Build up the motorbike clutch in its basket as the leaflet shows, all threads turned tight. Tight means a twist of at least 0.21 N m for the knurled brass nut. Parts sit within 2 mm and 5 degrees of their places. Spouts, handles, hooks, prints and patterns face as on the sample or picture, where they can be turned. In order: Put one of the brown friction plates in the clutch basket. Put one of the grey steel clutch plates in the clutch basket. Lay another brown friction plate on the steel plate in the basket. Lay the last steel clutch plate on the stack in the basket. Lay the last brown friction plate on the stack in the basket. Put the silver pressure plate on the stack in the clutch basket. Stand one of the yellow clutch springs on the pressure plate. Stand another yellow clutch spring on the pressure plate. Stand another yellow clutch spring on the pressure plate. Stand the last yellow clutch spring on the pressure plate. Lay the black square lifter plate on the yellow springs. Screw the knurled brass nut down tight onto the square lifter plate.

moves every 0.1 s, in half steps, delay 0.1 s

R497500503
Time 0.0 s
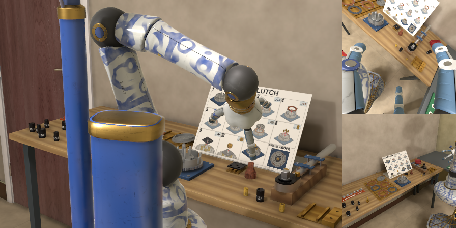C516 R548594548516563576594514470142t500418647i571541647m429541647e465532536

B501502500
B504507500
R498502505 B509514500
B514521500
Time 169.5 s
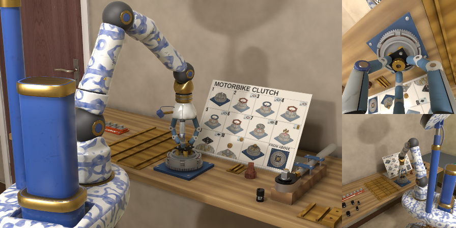C516 R513647669501600500495500600037t500474647i523514647m477514647e458534628

R497502497498398501500
R497502497498398501500
R497500499498398501500
R497500499500398500500
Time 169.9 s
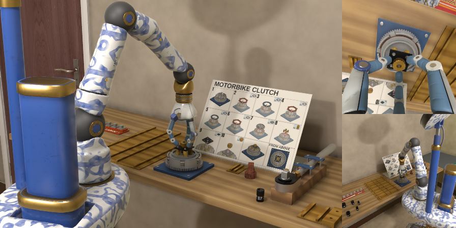C516 R514647669501600499433501574037t500474647i523514647m477514647e460534626

R497502499500398500500
R497500497498404501500t500506500i495497500m505497500
R497500497498414501500t500510500i491494500m509494500
R497502499500438500500t500503499i496497499m504497499
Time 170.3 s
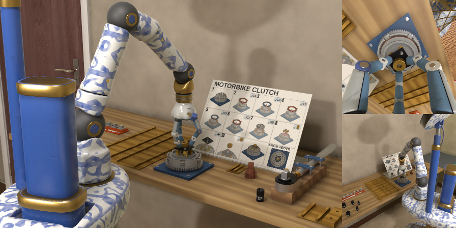C516 R513647669501600499400501508031t500477647i521512647m479512647e462534624

R497502499500472500500t500501500i499499500m501499500
R496500500502512499500t500504498i495496497m505498498
R497500499501550497500t500509497i489493495m510495496
R497500499501576497500t500509497i488493495m510494496
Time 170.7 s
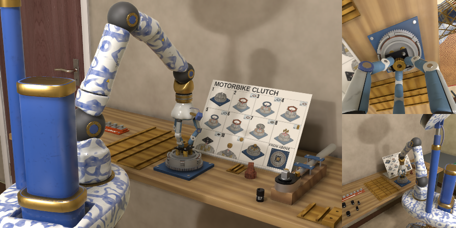C516 R514647669502600500400502506024t500480646i518510647m483510646e462533624

R497500499502592499500i488494495m510493495
R497500499502600499500t500509496i486493493m511493494
R496500500502602499500t500510496i485493493m512492494
R496500500502602499500t500511495i484492492m512492493
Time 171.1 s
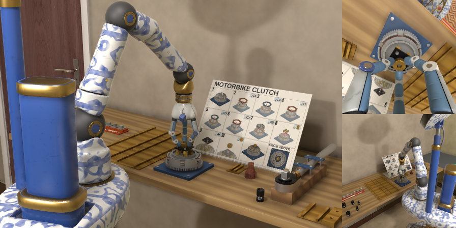C516 R514647669502600500423502564023t500481646i518510647m484510646e461533625

R497500499502602499500i484493493
R497500499502602499500i485493493
R496500500502604499500
R496500500502604499500
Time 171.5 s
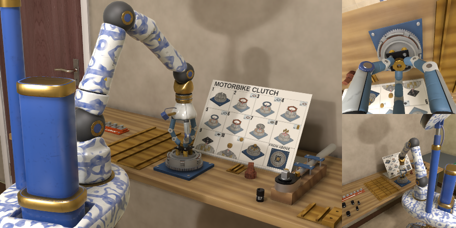C516 R514647668502600500501500600023t500481646i517510647m483509646e458533628

R496500502502602499500
R498500501502602499500
R497500499502602499500
R497500499502602499500e500510530
